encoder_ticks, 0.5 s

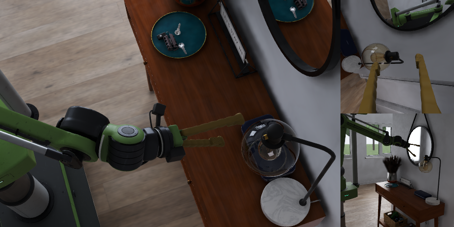R joints -55 10 111 53 40 29, 408 735 575, 1 92 -39, 0 39 92, 96. Torso joints 342. Camera 818 521 1697, -40 8 -91, 32 94 -6
1425,2156,3313,2653,2508,2374,96,342

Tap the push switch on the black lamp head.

1422,2230,3374,2779,2465,2277,96,342
